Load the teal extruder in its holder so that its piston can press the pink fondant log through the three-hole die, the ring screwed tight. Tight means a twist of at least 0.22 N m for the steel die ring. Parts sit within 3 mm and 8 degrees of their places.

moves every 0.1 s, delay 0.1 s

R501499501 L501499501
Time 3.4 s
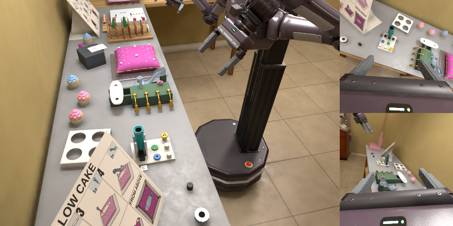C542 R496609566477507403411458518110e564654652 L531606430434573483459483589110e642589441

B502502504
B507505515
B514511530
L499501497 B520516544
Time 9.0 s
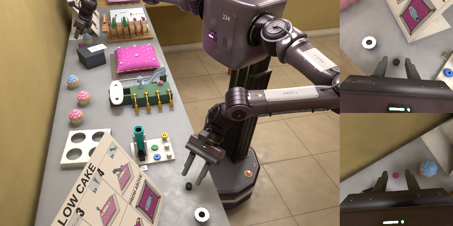C542 R368662597450585513525500597042e477606603 L515674367457575449424500565042e619605388

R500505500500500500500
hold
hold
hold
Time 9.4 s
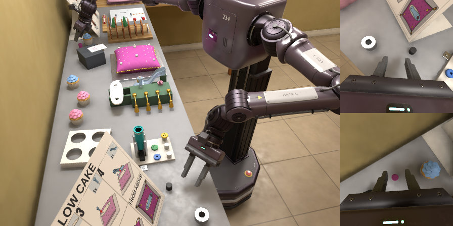C542 R367665597450585513525500597042e476607601 L515675367457575449424500565042e619605388

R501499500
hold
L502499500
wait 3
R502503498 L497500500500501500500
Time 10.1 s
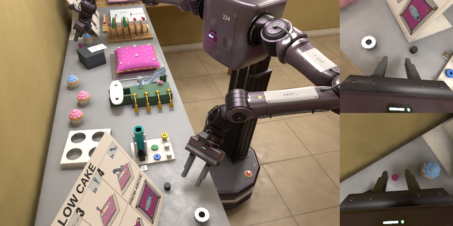C542 R367665597450585513525500597042e476607601 L515674367457575449424500565042e619605388

R502509497 L492499500499502500500
R501513497 L482499501499503501500
R501515497 L474499501499505501500
R501513498 L471499501499505501500
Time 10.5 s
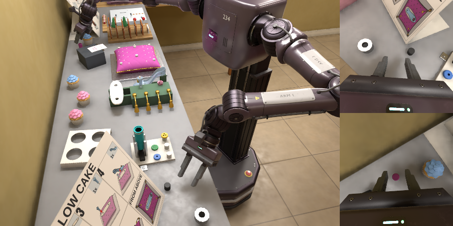C542 R367668596450585513525500597042e476608601 L511674367455574450425500567042e616607387

R501509499500500500475 L473498501500505501500
R502504500 L481498501500504501500
L489498501
L495499501
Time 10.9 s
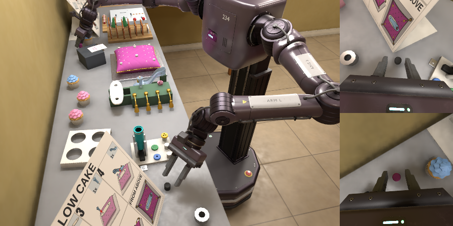C542 R367673596450586513525500597042e476609601 L499674367451574453430500572042e608611386

R502499500
R502499500
hold
hold
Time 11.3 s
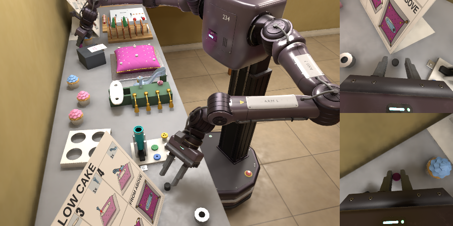C542 R367673596450586513525500597020e476609601 L497674367451573453431500572042e607612385

R501498500500500500497
R501494500
R502489499
R502480499
R502471500
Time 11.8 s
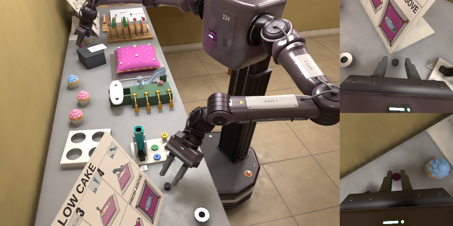C542 R367671596450586513525500597019e476609601 L497674367451573453431500572042e607612385

R502462500
R502459500
R502462500
R501468499
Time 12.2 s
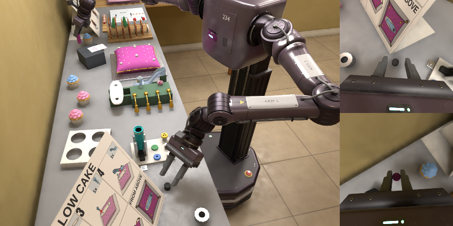C542 R367656596450586513525500597019e475605601 L497674367451573453431500572042e607612385

R501477499
R502485499
R502493500
hold
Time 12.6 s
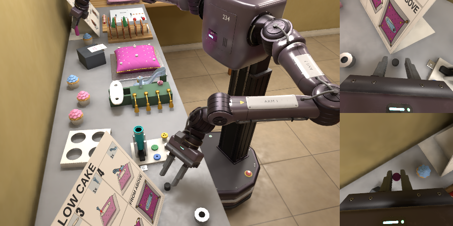C542 R367646596450586513525500597019e473603599 L497674367451573453431500572042e607612385

hold
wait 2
R502498499
R503497499
hold
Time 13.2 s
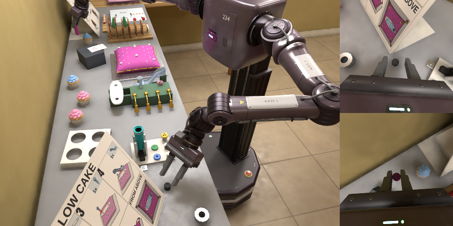C542 R367646596450586513525500597019e473603599 L497674367451573453431500572042e607612385

hold
hold
R504498495500499500500 L500503497500501500500
R507497488500497500500 L498507496
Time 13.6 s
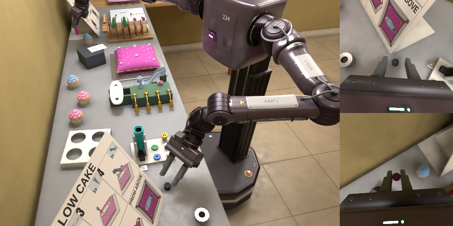C542 R367645596450586513525500597019e473602599 L497674367451573453431500572042e607612385

R512496478500495500500 L498511496
R516495469500493500500 L499513497
R520494461500491500500 L500512498
R523493455500489500500 L501509499500500501473
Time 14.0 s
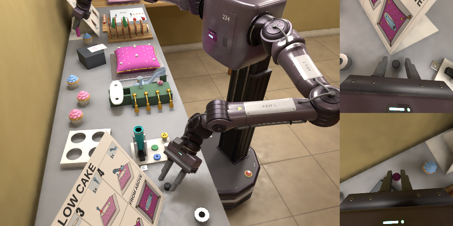C542 R373644585449586509516500599019e475603601 L496679366451573453431500573042e606613386

R524493454500488500500 L502504499
R524492453499489500500 L502501500
R524493452499489500500e498495499
R524494453500488500500e497490498
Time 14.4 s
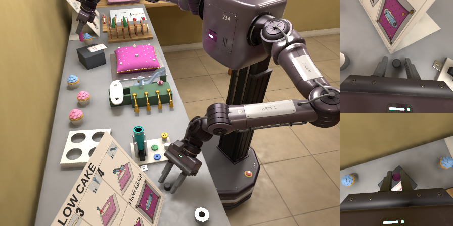C542 R383641564448585500499500600019e477603603 L496681366450573453431500573037e606614386

R525494454500488500500e496489497
R526494454500488499500e495491495 Le498501500
R527495454500488499500e494492493 Le498502500
R527495454500488500500e494492491 L501499500500500500495
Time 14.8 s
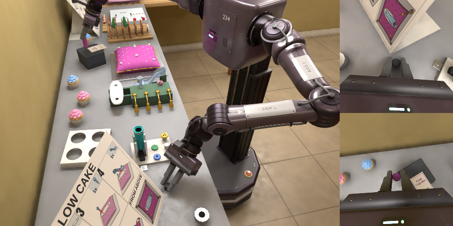C542 R394639544449586491481500598019e476599603 L496681366450573453431500573020e606614386

R528495455499489500500e492494490 L501494500
R528496455499489500500e491494488 L501489500
R529497456500488500500e490493486 L501480500
R530496456500487500500e489492484 L501470500
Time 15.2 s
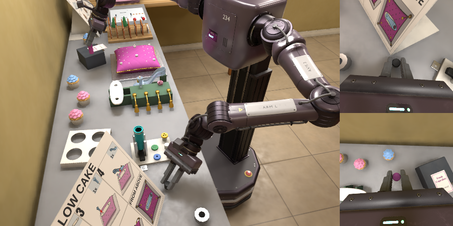C542 R406638524451585482464500593019e474596600 L496678365450573453431500573020e606613386

R530496456500488499500e490489485 L501461501
R530497457500488499500e491481484 L501457501
R531498457499488500500e492480483 L499456504
R532498458499488500500e493479482 L497458509500502500500
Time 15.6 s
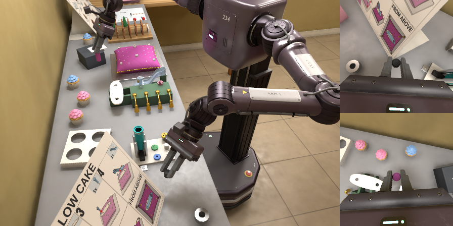C542 R419637504456586473448500585019e470590593 L496661366450573453431500573020e606610385

R533498459500488500500e492480478 L493467523500505499500
R533498459500488500500e490487475 L489478537500508499500
R533500459500488500500e489492473 L486487545499510500500
R533500460500488500500e490493471 L486492547500511500500
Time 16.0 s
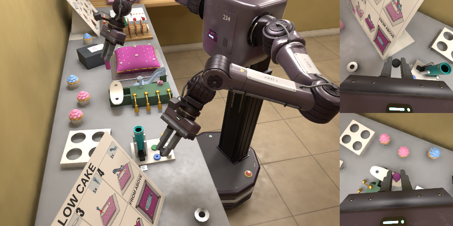C542 R433636486461586466433500574019e466582584 L492649377446573458438500579020e600608384

R533499459499488500500e491493470 L486494548500511500500e477496498
R534498459499488500500 L486494547500511500500e476488499
R534498460500487500500 L488494542500509500500e478484498
R534499460500487500500 L491495535500507500500e481484499
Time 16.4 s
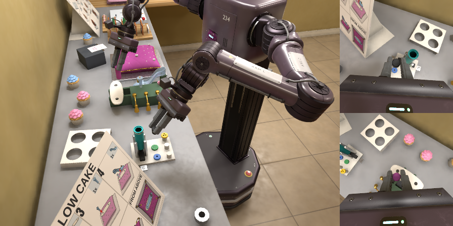C542 R448636468468585459421500561019e463579571 L485646397440573467452500588020e591605383

R533499460500488500500 L494496524500505500500e486490500
R533499460499488500500 L497498514501504500500
R530499465499490500500 L499499507
R525499471500491500500
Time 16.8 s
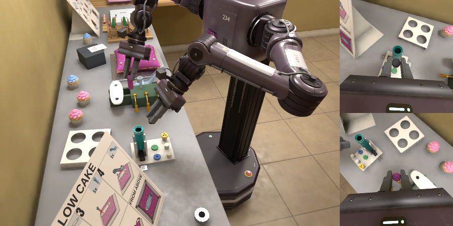C542 R462636450476585454411500545019e461576555 L483645406438573472458500591020e585601383

R518499480500494500500
R511499489499496499500
R505499497
hold
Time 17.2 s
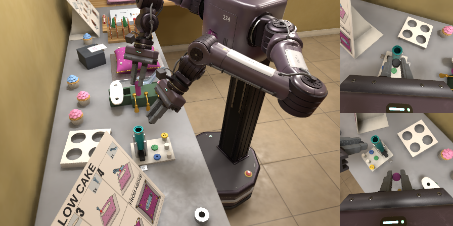C542 R469636442481586452407500537019e462576546 L483645406438573472458500591020e585601383

hold
L501499501
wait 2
R500499502 L501499502
R499499503 L500499503
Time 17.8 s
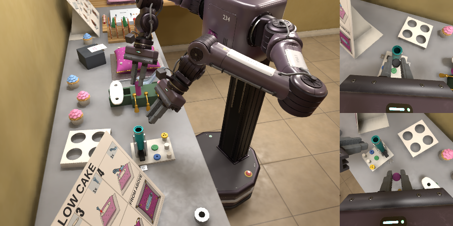C542 R469636442481585452407501537019e462576546 L483645406438573472458500591020e585601383

hold
hold
R501500501
hold
L498499500
